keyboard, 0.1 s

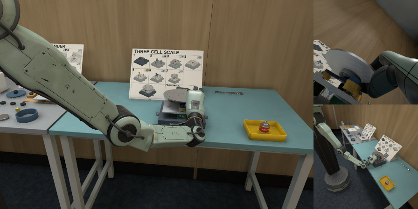R 171 439 992, 16 27 95, 4 -96 27, 3, tips 20 43 149, 26 66 150, 5 65 150, -16 63 144. Base. Camera 1405, 0 44 90, 100 0 0

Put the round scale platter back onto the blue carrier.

> thumb 0 -1 0 index 0 1 0 middle 0 2 0 ring 0 2 0
